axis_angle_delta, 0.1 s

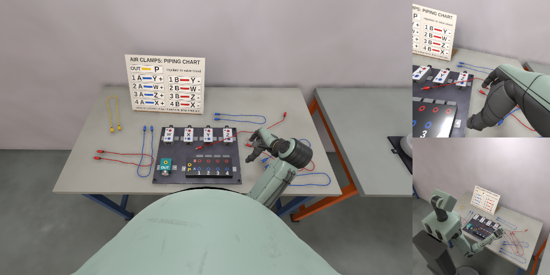R 499 -186 149, 7 36 -93, 96 -28 -3, 60, tips 19 1 149, 19 108 150, 8 52 89, -13 49 80. Base. Head 0 56. Camera 101 0 822, 56 0 -83, 0 -100 0

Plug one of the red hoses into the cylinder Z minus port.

position: 2.2 -4.9 0.5; rotation: -0.55 0.08 0.83 9.1; gripper: 4.7; thumb: 0.0 1.0 -0.2; index: 0.0 -1.0 -0.6; middle: 0.0 0.0 0.0; ring: 0.0 0.0 -0.1
base: 0.0 0.0 0.0
